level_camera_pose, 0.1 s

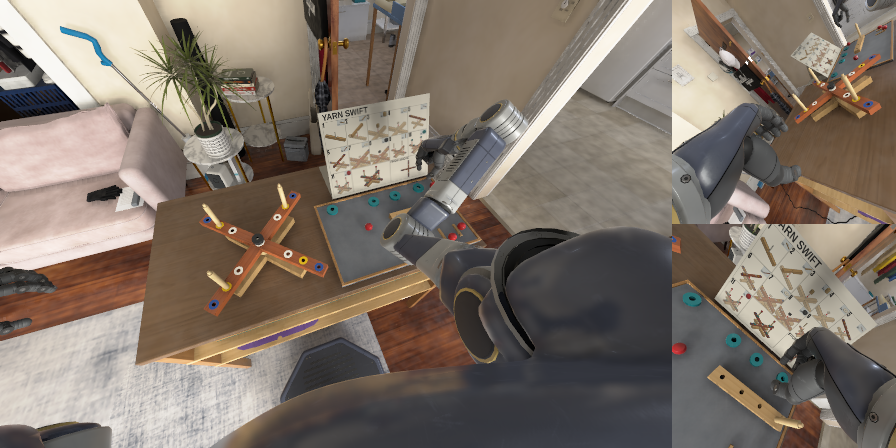R 269 472 512, 0 100 -2, -48 2 88, 15, tips 15 26 125, 15 68 126, 6 43 74, -10 40 66, -21 39 60. L -559 426 107, 21 91 35, -48 41 -78, 56, tips 15 -11 125, 21 -82 126, 4 -82 125, -13 -83 122, -27 -84 109. Base. Head -19 56. Camera 670, 0 83 56, 100 0 0
R567618378500600498452502588015t500500500i500500500m500500500r500500500l500500500 L360606277521591535452541422056t500500500i500500500m500500500r500500500l500500500 B500500500 E500500

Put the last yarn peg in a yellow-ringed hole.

R582621380500600499452501588015l500500499
